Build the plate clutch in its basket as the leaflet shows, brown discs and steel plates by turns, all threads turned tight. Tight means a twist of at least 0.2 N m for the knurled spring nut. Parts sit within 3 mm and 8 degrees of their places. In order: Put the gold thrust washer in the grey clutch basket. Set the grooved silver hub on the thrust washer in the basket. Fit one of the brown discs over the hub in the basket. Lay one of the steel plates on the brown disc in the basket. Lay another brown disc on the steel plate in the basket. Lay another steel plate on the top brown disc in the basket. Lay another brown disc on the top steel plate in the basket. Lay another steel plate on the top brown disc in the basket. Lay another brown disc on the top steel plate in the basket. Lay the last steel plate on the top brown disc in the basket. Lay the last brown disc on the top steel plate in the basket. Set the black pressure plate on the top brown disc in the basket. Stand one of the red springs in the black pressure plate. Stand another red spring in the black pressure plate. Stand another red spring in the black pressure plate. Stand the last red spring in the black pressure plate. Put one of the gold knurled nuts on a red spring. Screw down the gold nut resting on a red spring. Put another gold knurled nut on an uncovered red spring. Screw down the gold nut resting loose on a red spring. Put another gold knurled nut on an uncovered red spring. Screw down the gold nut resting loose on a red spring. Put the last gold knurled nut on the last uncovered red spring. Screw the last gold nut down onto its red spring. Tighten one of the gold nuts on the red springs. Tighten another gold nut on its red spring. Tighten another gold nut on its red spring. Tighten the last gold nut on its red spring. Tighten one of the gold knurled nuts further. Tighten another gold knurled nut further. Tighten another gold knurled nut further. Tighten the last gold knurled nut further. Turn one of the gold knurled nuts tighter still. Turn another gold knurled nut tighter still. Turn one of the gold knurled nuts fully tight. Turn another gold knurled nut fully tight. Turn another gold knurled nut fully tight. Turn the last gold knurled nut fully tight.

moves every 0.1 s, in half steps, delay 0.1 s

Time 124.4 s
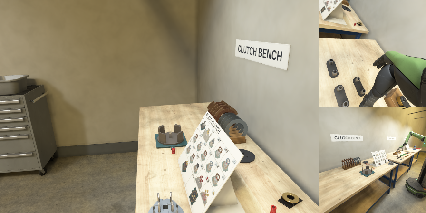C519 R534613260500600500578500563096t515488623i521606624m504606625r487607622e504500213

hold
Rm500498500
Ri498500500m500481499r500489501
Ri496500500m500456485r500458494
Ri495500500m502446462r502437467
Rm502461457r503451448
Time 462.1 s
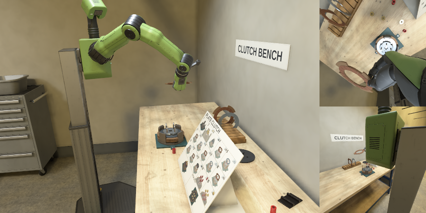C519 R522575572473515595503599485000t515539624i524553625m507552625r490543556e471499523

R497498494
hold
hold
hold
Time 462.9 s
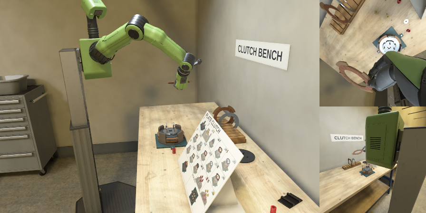C519 R523575575471515595504599485000t515539624i524553625m507552625r490543556e475499526

R497516500501506499500
R494536503501512499500
R490552504501520499500
R484566503503524500500
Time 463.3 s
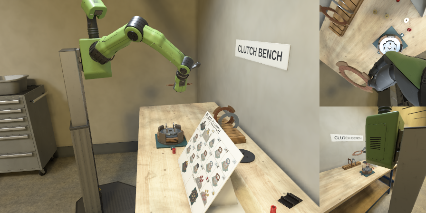C519 R522580575477515596504599486000t515539624i524553625m507552625r490543556e474501525

R476578503503530500500
R469588504503534500500t498522490i498491496m499494497
R462592505501540499500
R455592503500544500500
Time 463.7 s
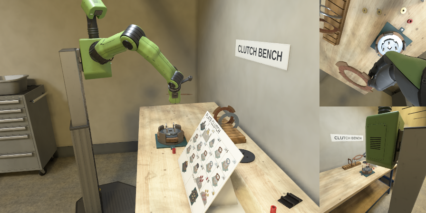C519 R517597576499513599501599487000t515539624i524553625m506552625r490543556e470510517

R448590502500550500500
R442584499500556500500
R441572494499560499500
R442558490496560498500
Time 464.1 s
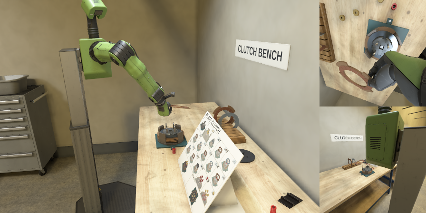C519 R508615575535513593496599488000t515539624i524553625m506552625r490543556e457525505

R447542489494562500500
R448530488494562500500
R453518486496556501500
R458512487496550504500
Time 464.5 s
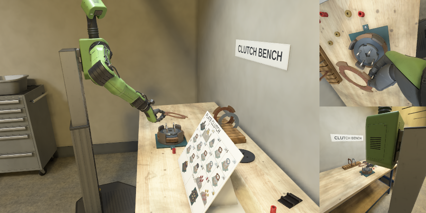C519 R498623572572515568491599488000t515539624i524553625m506552625r490543556e435544498

R467506487497542506500
R474506489498536504500
R481504493500528503500
R485506495499520501500
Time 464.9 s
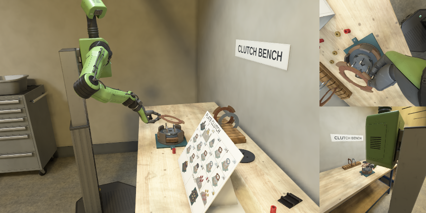C519 R492625568588519544484598489000t515539624i524553625m506552625r490543556e416558499

hold
R497502500500502500500
hold
R501500501
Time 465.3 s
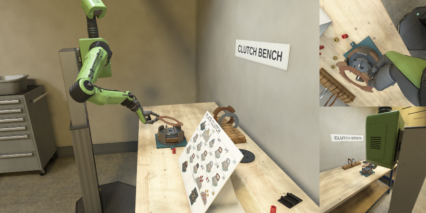C519 R490626567590520538483598490000t515539624i524553625m506552625r490543556e410563502

hold
hold
R501516499503496497500
R503532494509492495500
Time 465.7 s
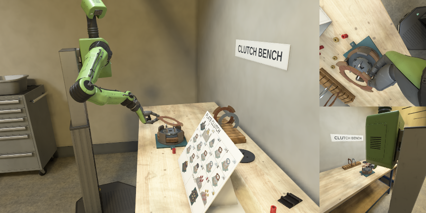C519 R490626567590519539483598490000t515539624i524553625m506552625r490543556e410563502

R502544490510490493500
R498544489510488491500
R496540490509488489500
R496532490506492489500
